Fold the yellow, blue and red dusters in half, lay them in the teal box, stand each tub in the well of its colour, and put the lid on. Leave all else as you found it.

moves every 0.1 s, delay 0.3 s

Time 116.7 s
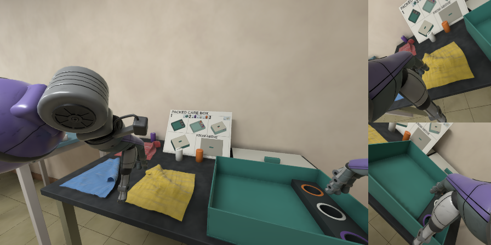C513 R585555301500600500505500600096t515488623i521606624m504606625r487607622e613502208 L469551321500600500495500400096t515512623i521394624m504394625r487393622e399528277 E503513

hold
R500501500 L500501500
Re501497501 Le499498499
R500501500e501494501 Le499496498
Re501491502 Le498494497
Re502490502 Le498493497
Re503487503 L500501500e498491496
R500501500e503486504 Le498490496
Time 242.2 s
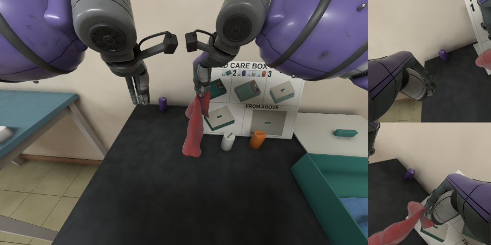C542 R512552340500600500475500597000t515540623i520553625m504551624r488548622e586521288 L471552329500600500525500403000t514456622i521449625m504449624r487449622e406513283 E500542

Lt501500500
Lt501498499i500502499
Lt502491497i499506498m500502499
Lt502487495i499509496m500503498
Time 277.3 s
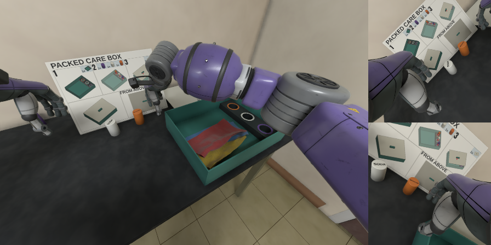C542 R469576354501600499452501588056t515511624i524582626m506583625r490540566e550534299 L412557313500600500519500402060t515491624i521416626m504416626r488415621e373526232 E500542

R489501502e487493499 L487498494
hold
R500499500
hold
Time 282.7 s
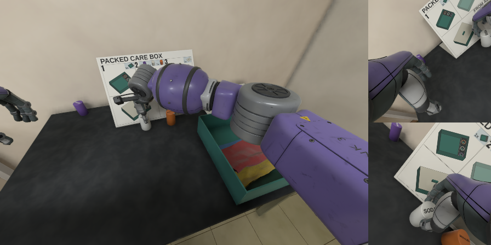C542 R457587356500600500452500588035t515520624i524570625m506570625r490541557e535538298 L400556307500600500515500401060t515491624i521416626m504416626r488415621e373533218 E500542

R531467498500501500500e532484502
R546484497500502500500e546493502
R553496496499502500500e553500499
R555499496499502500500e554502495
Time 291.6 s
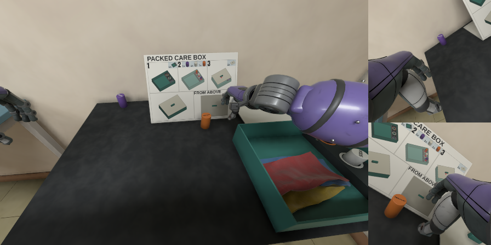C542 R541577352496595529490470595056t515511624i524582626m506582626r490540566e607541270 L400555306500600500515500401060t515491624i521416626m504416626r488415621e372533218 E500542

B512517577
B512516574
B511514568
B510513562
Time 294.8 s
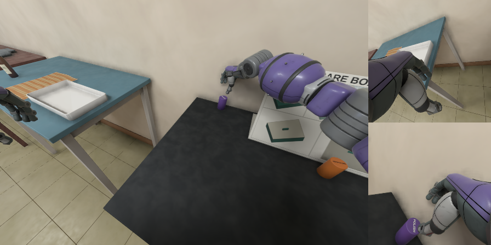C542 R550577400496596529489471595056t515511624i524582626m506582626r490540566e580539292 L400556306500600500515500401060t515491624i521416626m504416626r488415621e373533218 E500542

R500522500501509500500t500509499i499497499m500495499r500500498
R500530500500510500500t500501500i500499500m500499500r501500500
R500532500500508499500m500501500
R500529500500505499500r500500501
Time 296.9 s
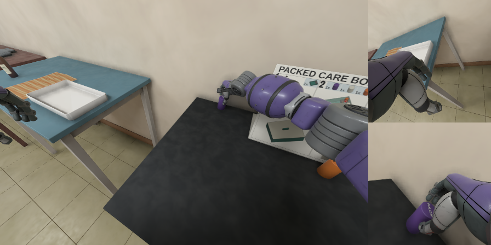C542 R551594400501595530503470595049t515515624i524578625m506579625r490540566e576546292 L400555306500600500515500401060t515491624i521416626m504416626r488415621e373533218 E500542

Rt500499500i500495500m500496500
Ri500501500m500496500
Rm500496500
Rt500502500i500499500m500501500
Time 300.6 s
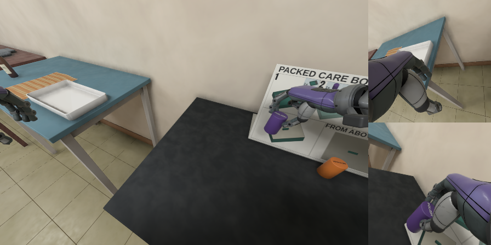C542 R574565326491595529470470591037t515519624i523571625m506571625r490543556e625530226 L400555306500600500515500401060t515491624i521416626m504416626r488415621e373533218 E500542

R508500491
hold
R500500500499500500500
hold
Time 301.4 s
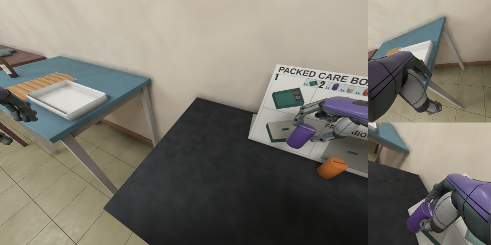C542 R584565314488596527463470588037t515519624i523571625m506571625r490543556e625528210 L400556307500600500515500401060t515491624i521416626m504416626r488415621e373533218 E500542

B498490475
B496486464
B495482454
B494479446
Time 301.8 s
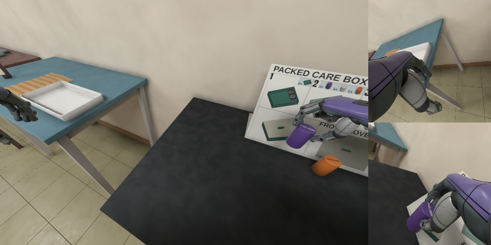C542 R584565314489596527463470588037t515519624i523571625m506571625r490543556e625528210 L400556307500600500515500401060t515491624i521416626m504416626r488415621e373533218 E500542

B494476438
B493474431
B492472426
B491471424
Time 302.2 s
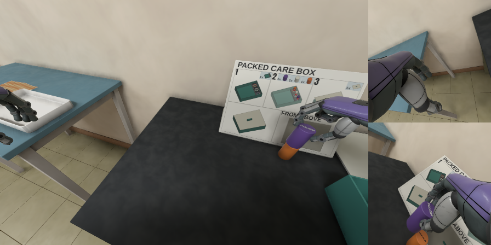C542 R584565314488596527463470588037t515519624i523571625m506571625r490543556e623528214 L400556307500600500515500401060t515491624i521416626m504416626r488415621e371533216 E500542

B491470421
B491470420
B490469418
B491470422
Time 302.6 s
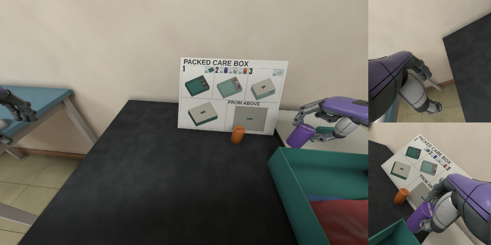C542 R584565314488595527463470588037t515519624i523571625m506571625r490543556e623528214 L400556307500600500515500401060t515491624i521416626m504416626r488415621e371533215 E500542

B492471426
B492473430
B493476437
B494479444
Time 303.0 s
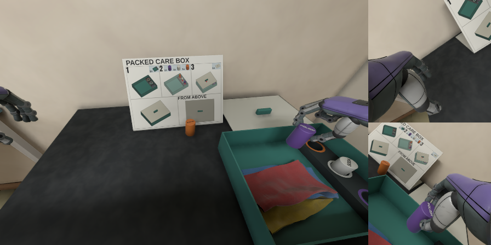C542 R584565314488595527463470588037t515519624i523571625m506571625r490543556e623528214 L400556307500600500515500401060t515491624i521416626m504416626r488415621e370533215 E500542

B495483453
B496486462
B497489471
B499493483
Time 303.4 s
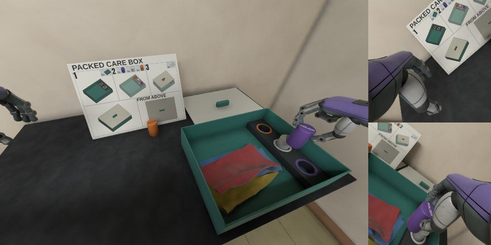C542 R584565314488595527463470588037t515519624i523571625m506571625r490543556e623528213 L400556306500600500515500401060t515491624i521416626m504416626r488415621e371533217 E500542

hold
hold
hold
hold
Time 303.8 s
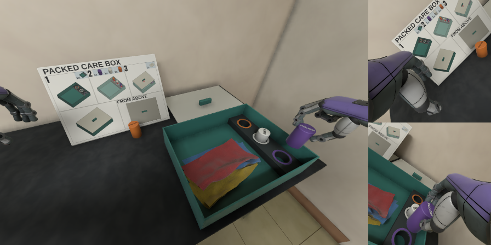C542 R584565314488595527463470588037t515519624i523571625m506571625r490543556e624528211 L400555306500600500515500401060t515491624i521416626m504416626r488415621e372533219 E500542

hold
hold
hold
R501509500
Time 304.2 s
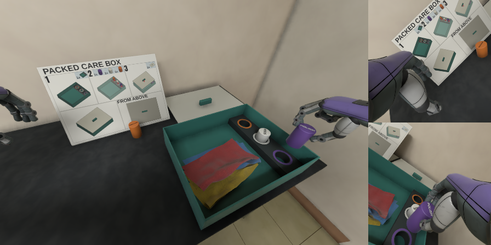C542 R584565314488596527463470588037t515519624i523571625m506571625r490543556e625528210 L400556307500600500515500401060t515491624i521416626m504416626r488415621e373533218 E500542

R502520500
R502527500
R502528501
R502527501
R501522500
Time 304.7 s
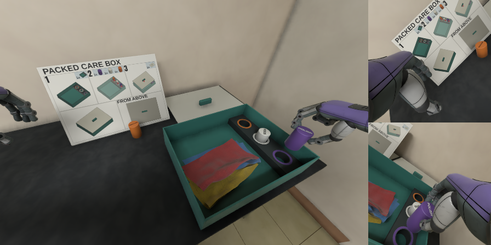C542 R584570314488596527463470588037t515519624i523571625m506571625r490543556e625528210 L400556307500600500515500401060t515491624i521416626m504416626r488415621e373533218 E500542

R501512500t500514498i500493499
hold
hold
hold
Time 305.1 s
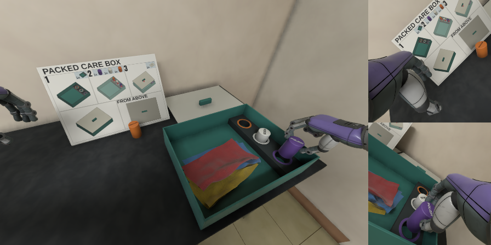C542 R585581314488596527463470588037t515519624i523571625m506571625r490543556e625528212 L400556307500600500515500401060t515491624i521416626m504416626r488415621e373533218 E500542

hold
hold
R500504500
R500508500
R500512500
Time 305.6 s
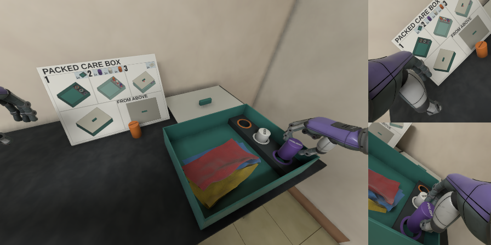C542 R585582315488596527463470588037t514519624i524571626m506571625r490543556e625528212 L400556307500600500515500401060t515491624i521416626m504416626r488415621e373533218 E500542

R500513499
R499514500
R500513500t502515497
R500513500
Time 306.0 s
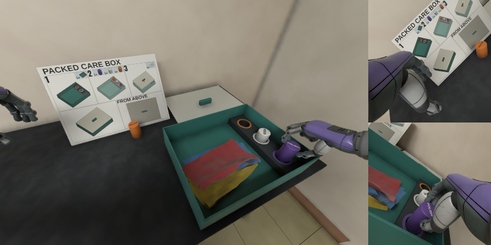C542 R585586314488596527463470588037t514519624i524571626m506571625r490543556e625528213 L400556307500600500515500401060t515491624i521416626m504416626r488415621e373533218 E500542

R500511500
R500507500
hold
hold
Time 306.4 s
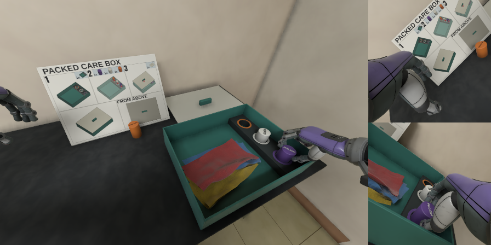C542 R585591315488595527463470588037t514519624i524571626m506571625r490543556e625529214 L400556307500600500515500401060t515491624i521416626m504416626r488415621e373533218 E500542

hold
Rt501507499i499496499m500497499
R500498499t499500500i500499500m500499500
R500489499t500499500i500501500m500501500
R500477499t500499500i500502500m500502500
R495465502t500499500i500503500m500503500
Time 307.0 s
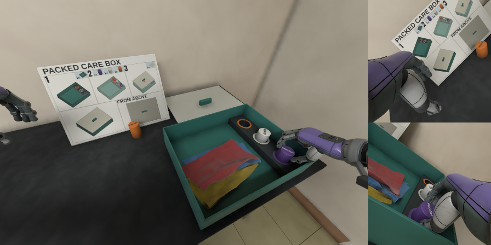C542 R585592315489596527463471588037t515519624i524571626m506571625r490543556e625529215 L400556307500600500515500401060t515491624i521416626m504416626r488415621e373533218 E500542

R487461505500499500500t500497500i500506500m500505500r500499502
R473473512499498499500t501492500i500510500m500509500r500499505
R459488518t501495500m500508500r500499505
R451498521499498500500i500504500r500499506
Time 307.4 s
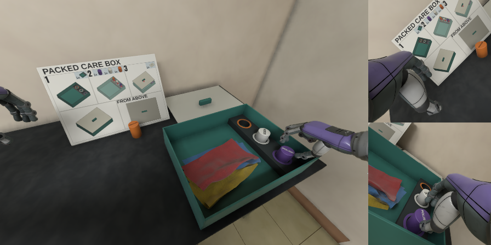C542 R584583315488596527463470588041t514517625i524573626m506573625r490543556e625528213 L400556307500600500515500401060t515491624i521416626m504416626r488415621e373533218 E500542

R449500521499498500500r500499505
R449500521499498499500r500499504e493509553
R450500520499498499500
R450500519499498499500i499500500
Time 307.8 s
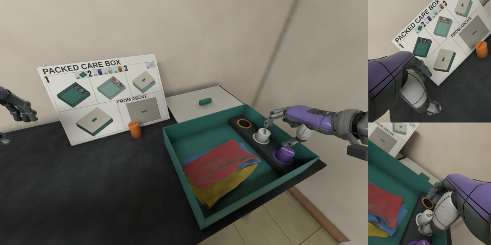C542 R569576321489596525461472588056t515511625i524583626m506582625r490541562e625531226 L400556307500600500515500401060t515491624i521416626m504416626r488415621e373533218 E500542

R449501517498498499500
R449500517499498499500
R450500516499498500500e472505547
R447501515499498500500e467503547
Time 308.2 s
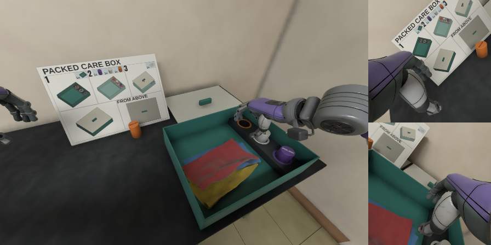C542 R548576330489597523458475587057t515511625i524583626m506583625r490540566e620534249 L400556307500600500515500401060t515491624i521416626m504416626r488415621e373533218 E500542

R447500515499498499500
R449500513499498499500
R448500512499497500500
R448501511499497500500e458501532
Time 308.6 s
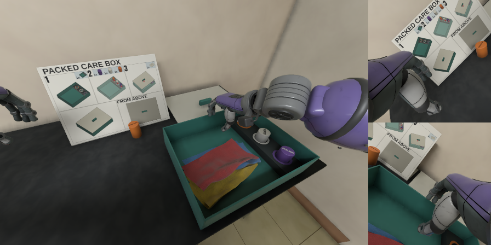C542 R525577337489597520455477586057t515511625i523583626m506583625r490540566e608537270 L400556307500600500515500401060t515491624i521416626m504416626r488415621e373533218 E500542

R449501511499498499500e456499529
R449500510499498499500e453498526
R446500509499498499500e451499523
R447500508499498500500e450499519
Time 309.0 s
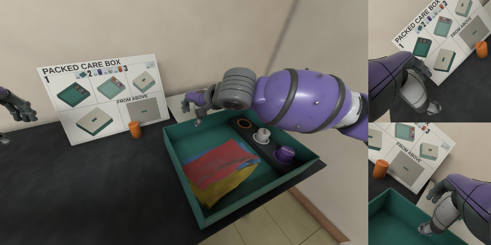C542 R503577342490598518451480585057t515511625i523583626m506583625r490540566e591538286 L400556307500600500515500401060t515491624i521416626m504416626r488415621e373533218 E500542

R446500507499498500500e450500515
R448500506499498499500e450499511
R448500505499498499500e450498507
R452500505500498500500e452497504
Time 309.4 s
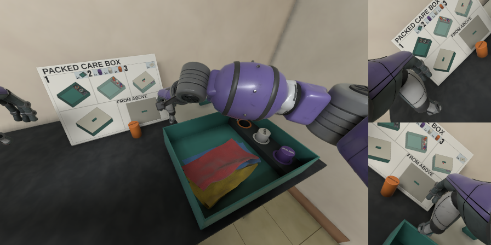C542 R480577346491598515449482584057t515511625i523583626m506583625r490540566e570537296 L400556306500600500515500401060t515491624i521416626m504416626r488415621e373533218 E500542

R458500504500498500500
R468500503
R476500502500499500500
R487500501
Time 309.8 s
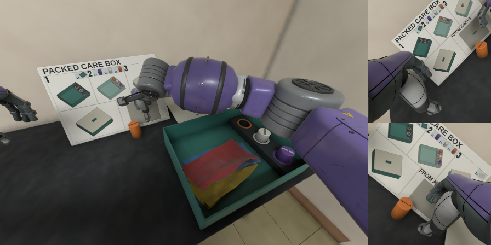C542 R459577348492599513446485583057t515511625i523583626m506583625r490540566e548537299 L400556307500600500515500401060t515491624i521416626m504416626r488415621e373533218 E500542

hold
R500500500
hold
hold
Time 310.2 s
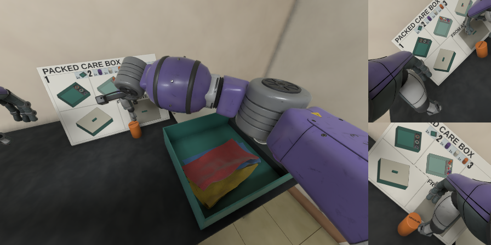C542 R448577349492599512445485582057t515511625i523583626m506583625r490540566e537536299 L400556307500600500515500401060t515491624i521416626m504416626r488415621e373533218 E500542

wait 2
R500501501
hold
R499500500
hold
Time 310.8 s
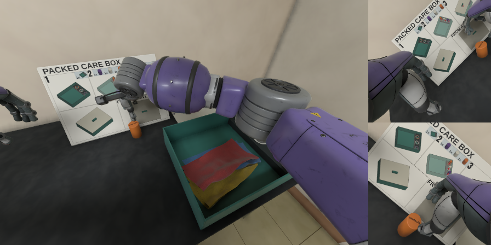C542 R448577349492599513445485582057t515511625i523583626m506583625r490540566e537536299 L400556307500600500515500401060t515491624i521416626m504416626r488415621e373533218 E500542

hold
R499511500
R499522500
R498529500
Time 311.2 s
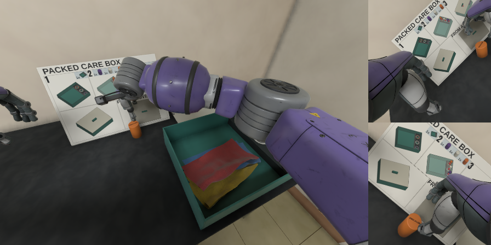C542 R448577349492599513445485582057t515511625i523583626m506583625r490540566e537537299 L400556307500600500515500401060t515491624i521416626m504416626r488415621e373533218 E500542

R499532500
R499528500e498511498
R500520500e499507499
R500510500
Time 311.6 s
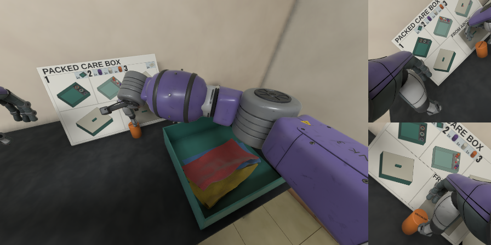C542 R447587349492599513445485582057t515511625i523583626m506583625r490540566e536541298 L400556306500600500515500401060t515491624i521416626m504416626r488415621e373533218 E500542

hold
hold
hold
Rt500505500i500496500m500495500
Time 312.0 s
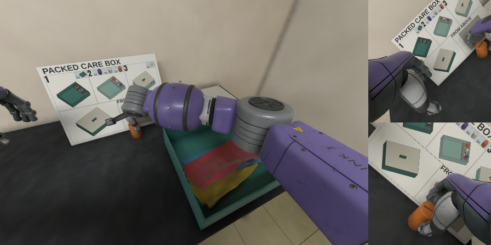C542 R447594349492599513445485582057t515511625i523583626m506583625r490540566e536545297 L400555306500600500515500401060t515491624i521416626m504416626r488415621e373533218 E500542

hold
Rt500505500i500495500m500495500
Rt500504500i500495500m500495500
Rt500504500i500494500m500495500
Rt500504500i500494500m500495500
Rt500499500i500494500m500495500
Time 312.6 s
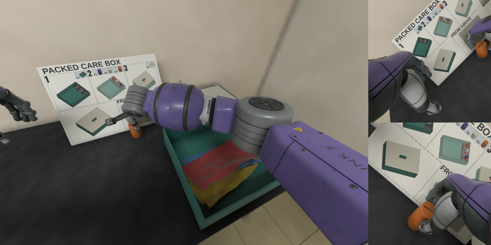C542 R447594349492599513445485582049t515515625i523579626m506578626r490540566e536545297 L400555306500600500515500401060t515491624i521416626m504416626r488415621e373533218 E500542

Ri500494500m500495500
Rt500502499i500498499m500499499
Rt500510499i500498499m500499499r500500499
Rt501516498i500496499m500497499r500500497
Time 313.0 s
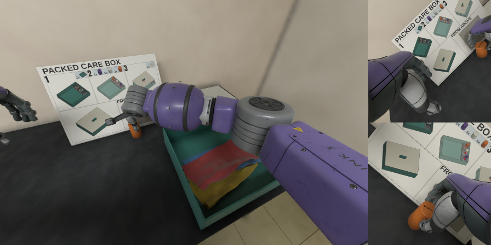C542 R447594349492599513445485582039t515518625i523572626m506572626r490540566e536545297 L400555306500600500515500401060t515491624i521416626m504416626r488415621e373533218 E500542

Rt501517497i499493498m500494498
Rr500500497
Rt501515497i499491498m500492498r500500497
hold
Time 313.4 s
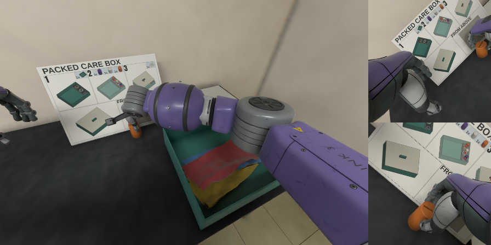C542 R447594349492599513445485582037t515519624i524571626m506571625r490540564e536545297 L400555306500600500515500401060t515491624i521416626m504416626r488415621e373533218 E500542

Rr500500497
hold
R500494500r500501497
R500483500
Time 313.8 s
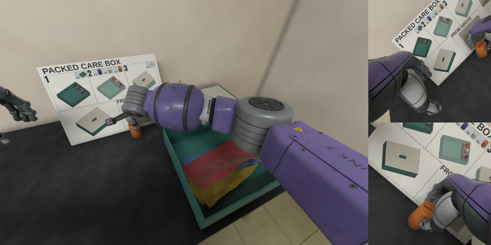C542 R447594349492599513445485582036t515520624i524570625m506571625r490540560e536545297 L400555306500600500515500401060t515491624i521416626m504416626r488415621e373533218 E500542

R500469500
R500457500t502516497r500501499
R504451500e504472503
R510450501e509471503
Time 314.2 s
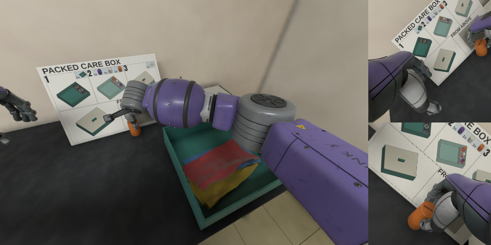C542 R447589349492599513445485582036t515520624i524570625m506570625r490541557e536543298 L400555306500600500515500401060t515491624i521416626m504416626r488415621e373533218 E500542

R523459502499501500500r500501499e520477503
R539478502499502500500e537490502
R551491504500502500500e548499500
R554498504500502500500e550502497
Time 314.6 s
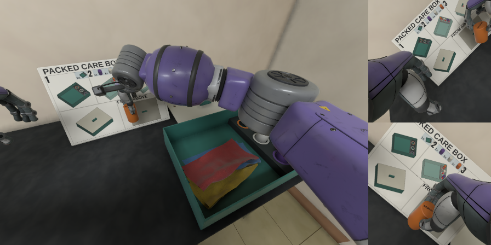C542 R450569350492599513445485582036t516519624i524570625m506570625r490542556e538533299 L400556307500600500515500401060t515491624i521416626m504416626r488415621e373533218 E500542

R555500504499503500500e549502494
R553501504e546502491
R554500504500502500500e546501488
R553500504500503500500
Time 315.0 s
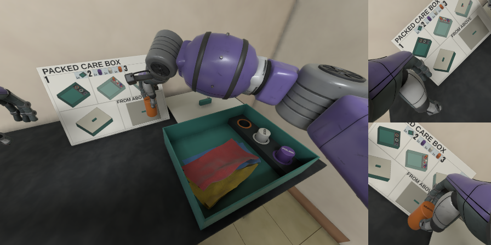C542 R471565351492599513448485584036t516519625i524570625m506570625r490543556e556531299 L400556306500600500515500401060t515491624i521416626m504416626r488415621e373533218 E500542

R554500504
R555500504499502499500
R554500503499502500500
R553500504500503500500e535499478
